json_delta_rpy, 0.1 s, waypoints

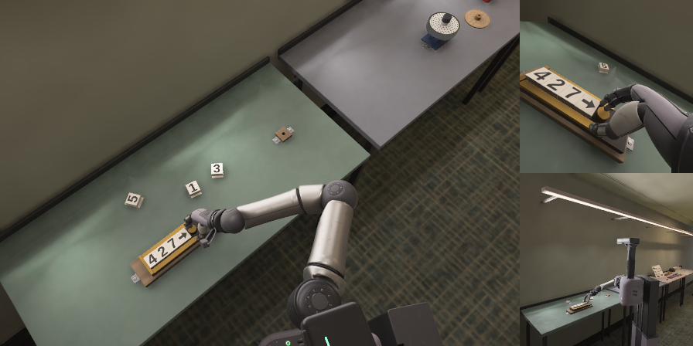R 334 -477 72, 38 21 -90, 50 -87 1, 35, tips 13 15 105, 20 62 105, 4 64 109, -8 34 55. Base. Camera 210 -45 1311, -8 -43 -90, -98 18 0

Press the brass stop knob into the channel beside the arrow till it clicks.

{"arm": {"position": {"x": 4.0, "y": -16.1, "z": -4.1}, "rotation": {"roll": 0.5, "pitch": 0.1, "yaw": 0.0}, "thumb": {"thumb_x": -0.7, "thumb_y": 0.4, "thumb_z": 0.1}, "index": {"index_x": -0.1, "index_y": -0.1, "index_z": 0.0}, "middle": {"middle_x": 0.9, "middle_y": -0.4, "middle_z": -3.2}, "ring": {"ring_x": 0.0, "ring_y": 0.8, "ring_z": -1.2}}}
